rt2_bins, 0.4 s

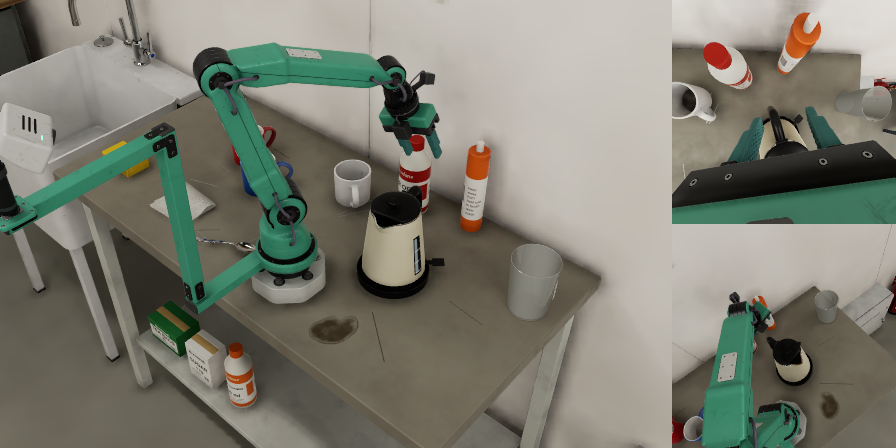R 149 279 1222, 18 33 -93, 95 18 24, 59. Camera 939 -808 2152, -53 55 -65, 73 68 -2

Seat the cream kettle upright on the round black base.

1 128 128 128 128 128 128 117
